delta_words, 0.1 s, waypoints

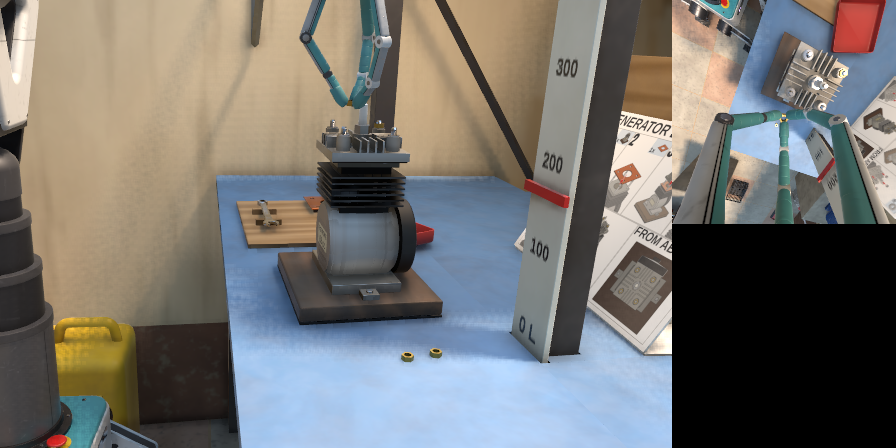R 24 70 790, 3 100 5, 99 -4 13, 8, tips 0 -11 198, 9 5 199, -9 5 199. Camera 1121, 1 29 96, 100 -5 0

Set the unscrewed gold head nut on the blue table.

R right 11 down 73 near 46 tipaway 1 cw 47 tipleft 2 close 8t500508498i485493494m514492494
